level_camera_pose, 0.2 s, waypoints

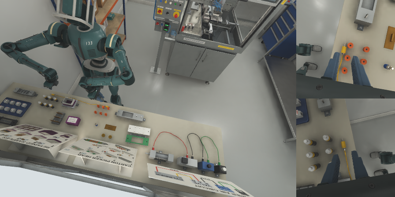R -686 966 644, -43 90 9, 19 -1 98, 27. L -275 966 552, 39 92 -7, -17 0 -99, 27. Base. Camera 1099, 9 85 51, 99 -10 0
R328741411457590509519499598027 L431741388539592493483500401027 B500500500

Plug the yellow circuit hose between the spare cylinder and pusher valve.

R328745411458590509519499598027
